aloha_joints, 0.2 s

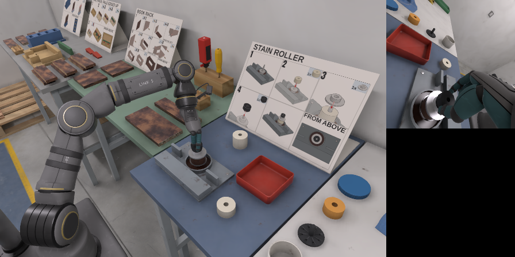R joints 138 -46 114 65 6 102 103, 490 -38 91, 0 0 -100, -52 -85 0, 15, tips 13 21 104, 13 60 105, 5 36 56. Torso joints 354. Base. Camera 119 -555 630, 46 65 -60, 77 -63 -9
[2.407, -0.811, 1.985, 1.132, 0.104, 1.779, 1.797, 0.18, 0.013, 0.021, 0.104, 0.013, 0.060, 0.105, 0.005, 0.036, 0.056, 0.354, 0.000, 0.000, 0.000]

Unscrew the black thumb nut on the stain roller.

[2.404, -0.806, 1.982, 1.141, 0.099, 1.772, 1.791, 0.01, 0.020, 0.067, 0.075, 0.022, 0.014, 0.075, 0.005, 0.036, 0.054, 0.354, 0.000, 0.000, 0.000]
